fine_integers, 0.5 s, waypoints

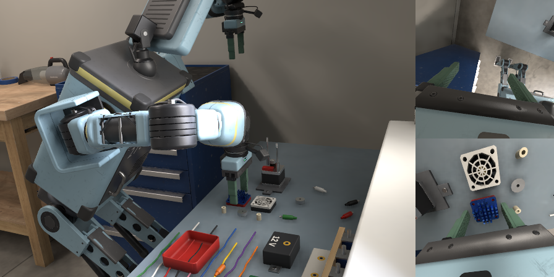R 434 -70 26, -1 0 -100, -10 -99 0, 70. L 309 417 342, 0 0 -100, 0 -100 0, 110. Base. Camera 783 -1174 599, -34 88 -33, 94 33 -9
43440,-7015,2600,31360,-1583,-107,7042,30889,41658,34192,-31407,-12,-17,11000,0,0,0

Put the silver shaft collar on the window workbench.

45008,-4341,15239,31390,-1601,-73,2964,30864,41661,34199,-31405,-11,-20,11000,1,-10,0
